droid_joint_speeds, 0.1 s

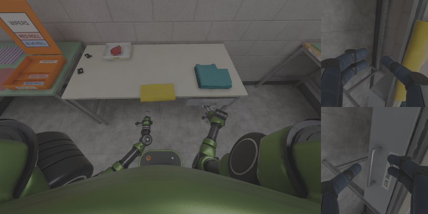R joints 30 -5 94 -1 -75 -40, 514 -410 720, 78 1 -62, 60 24 76, 44, tips 0 -31 145, 12 30 147, -12 30 147. L joints -39 -25 99 -108 -42 -66, 448 100 755, 77 0 -64, 64 1 77, 22, tips 0 20 146, 12 -19 147, -12 -19 147. Torso joints 588. Base. Head 0 62. Camera 96 0 1575, 47 0 -88, 0 -100 0

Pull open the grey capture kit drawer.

[0.33, 0.33, -0.49, 0.33, -0.02, -0.05, 0.65, 0.000, 0.000, 0.000, 0.000, 0.000, 0.000, 0.000, 0.000, 0.000, 0.00, 0.00, 0.00, 0.00, 0.00, 0.00, 0.82, 0.000, 0.000, 0.000, 0.000, 0.000, 0.000, 0.000, 0.000, 0.000, 0.000, 0.000, 0.000, 0.00, 0.00, 0.00]
